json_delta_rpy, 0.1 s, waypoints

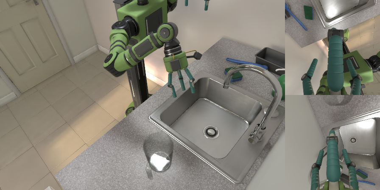R 581 -380 1194, 48 -23 -85, -88 -18 -45, 67. L 413 -9 1347, 0 0 -100, 0 -100 0, 102. Camera 866 -848 1757, -52 46 -72, 74 66 -11

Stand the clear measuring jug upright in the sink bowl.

{"right": {"position": {"x": -32.5, "y": -108.9, "z": -39.1}, "rotation": {"roll": 4.0, "pitch": 18.0, "yaw": -10.0}}, "left": {"position": {"x": 0.0, "y": 0.3, "z": 0.0}}}
